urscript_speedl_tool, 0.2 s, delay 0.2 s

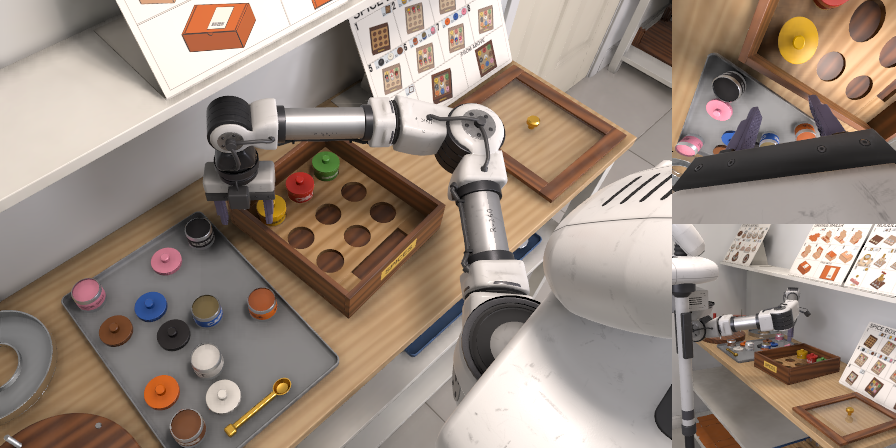R -151 854 618, 0 100 -1, 100 0 4, 66. Base. Camera 967, 1 82 58, 100 -1 0

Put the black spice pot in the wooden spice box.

speedl(in_tool([0.049, -0.150, 0.073, 0.00, 0.00, 0.00]), a=5)
rq_move(101)
set_base([0.000, 0.000, 0.00])
